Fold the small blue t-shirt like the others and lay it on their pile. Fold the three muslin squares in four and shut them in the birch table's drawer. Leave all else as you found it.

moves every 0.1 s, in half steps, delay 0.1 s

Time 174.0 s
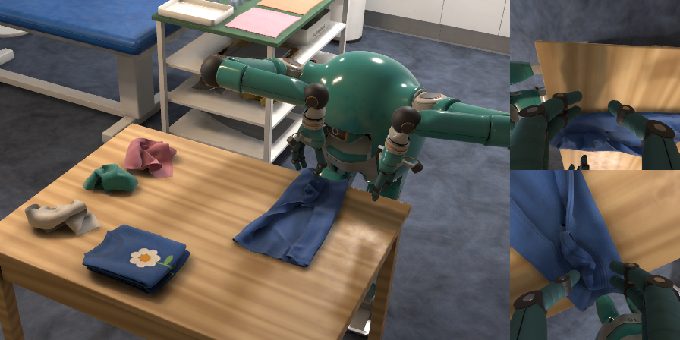C533 R546774677500600501442499581042t500470646i512529647m488529647e480715709 L592770644484598509455501411034t500526645i512475646m488475646e676722640

R481498512497532492500t500496500i500504500m500504500 L470500521t500497500i500503500m500503500
R481498510497532492500i500504500 L471500518500500502500t500501500i500499500m500499500
R483500509497532490500t500496500i500504500m500504500 L471498518i500499500m500500501
R485500509497532490500t500496500i500504500m500504500 L471500518500500502500t500500501i500500501
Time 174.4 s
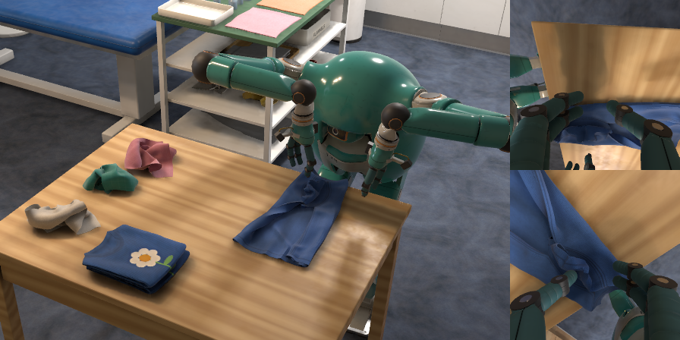C533 R543774679507600498463504593050t500466646i512533647m488533647e474715716 L586770649483598509455500411033t500525645i512476646m488476646e670721638

R487500509497532492500t500496500i500504500m500504500 L471500518t500495499i500504499m500503499
R489498507497530492500t500496500i500504500m500504500 L473500518t500498500i500502500m500502500
R492500505499530492500t500496500i500504500m500504500 L473500518500500502500
R494502504501532492500t500496500i500504500m500504500 L475500518m500499500
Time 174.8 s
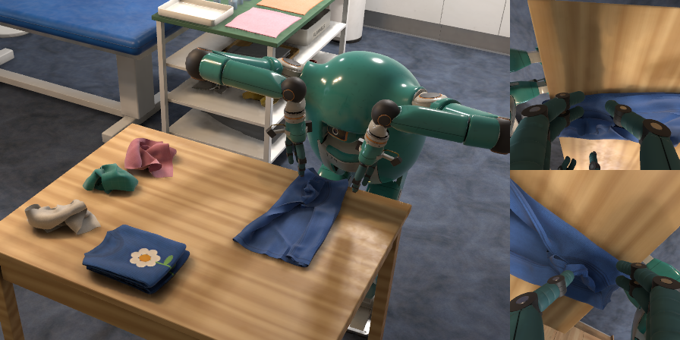C533 R540774680512599494486507599060t500461646i512538647m488538647e470716722 L580770653482598509455500411028t500523645i512478646m488477647e664721635

R494506504503532494500t500496500i500504500m500504500 L477502518m500501500
R494508503505532494500t500496500i500504500m500504500e495494514 L477502518
R494510503505532494500t500496500i500504500m500504500e495496512 L477504518t500496499i500503499m500504499e474492496
R496512502505532494500t500496500i500504500m500504500 L477504516t500499500i500502500m500502500
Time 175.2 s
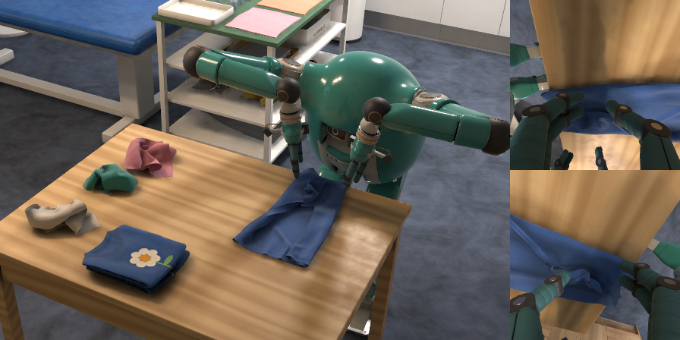C533 R539775681516599494510504599069t500456646i512542647m488542647e468716725 L575771656481598509455500411027t500522645i512478646m488478646e658720634

R496516504506532496500t500496500i500504500m500504500 L477504516t500495499i500504499m500504499
R496518502506532496500t500496500i500504500m500504500 L479506516t500500501i500501501m500500501
R498518502503532494500t500496500i500504500m500505500 L479506516t500496499i500503499m500503499
R498520502503530494500t500496500i500504500 L477506518t500502501i500499501m500499501
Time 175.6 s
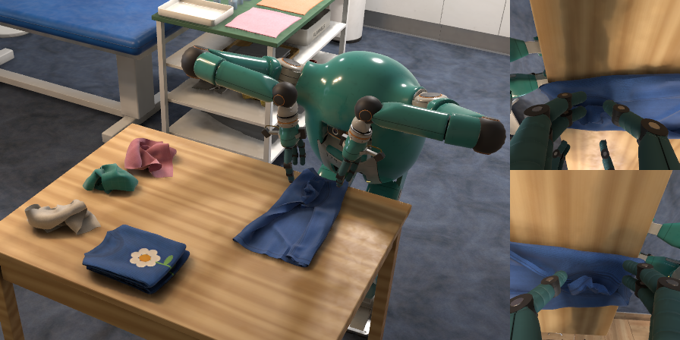C533 R539779682518598494534500594078t500451646i512547647m488547647e467717727 L570772660482598509455500411022t500520645i512481646m488481646e652720633

R498522500504522496500m500503500 L477508516
R500522500504514498500 L477508514
R500526500502508498500 L477510514
R500530500 L479510514
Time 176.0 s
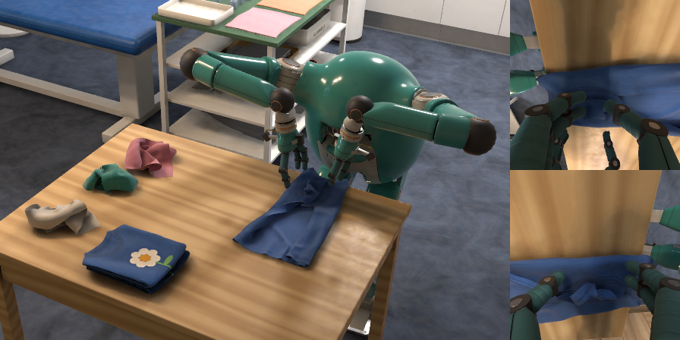C533 R539784682520598494545497589083t500449646i512549647m488550647e466720727 L565773663481598509455500411025t500521646i512480647m488480647e646720632

R500526500 L483510511
R500520500 L487506507
L492504505
hold
